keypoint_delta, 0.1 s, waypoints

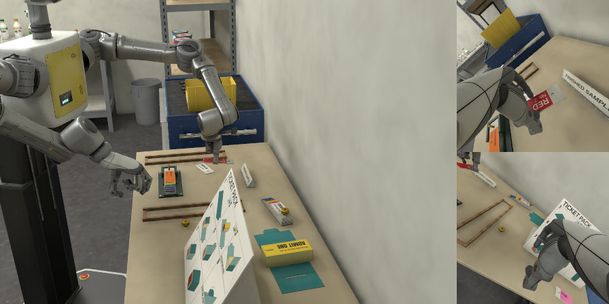R -295 664 1217, 2 100 -2, 99 -2 14, 28, tips 15 20 122, 17 82 123, 7 47 80, -11 43 71. L -63 772 1678, 2 100 1, 4 1 -100, 19, tips 16 -26 122, 18 -74 124, 7 -48 68, -11 -46 61. Base. Camera 856, -1 40 92, 100 2 0

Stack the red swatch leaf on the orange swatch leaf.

R500500500496500499505500500t500500500i500500501m500500500r500500500 L432501496509500520484500482t501490497i501511496m500500502r500500501 B500501500
